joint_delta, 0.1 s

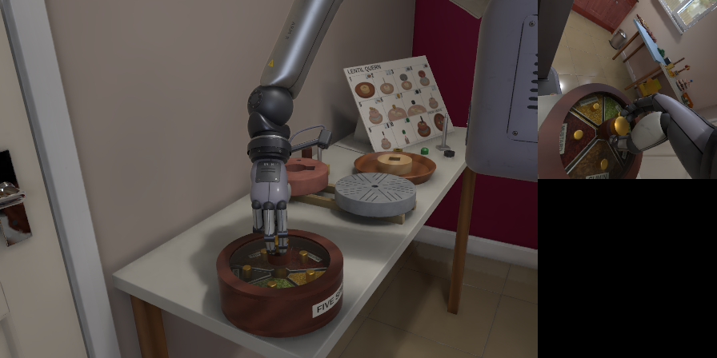R joints 127 -7 27 105 -143 34 52, 354 93 102, 0 0 -100, -48 88 0, 33, tips 12 16 105, 20 62 106, 5 62 106, -8 34 55. Torso joints 730. Base. Camera 30 567 418, 54 -76 -36, -83 -56 -5

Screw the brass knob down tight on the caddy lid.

R497487494481486532494478t500507500i500494500m500494500r500500500 B500500500
